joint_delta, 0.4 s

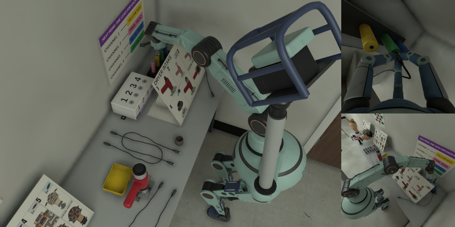R joints 22 50 51 -29 56 76, 614 -373 124, 8 -52 -85, 9 -85 53, 7, tips 0 -13 142, 10 8 145, -7 5 145. Torso joints 201. Base. Camera 53 814 1276, 23 -54 -81, -92 -39 0

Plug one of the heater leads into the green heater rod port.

R502516491497497501502t500514493i474483479m524485480 B500500500
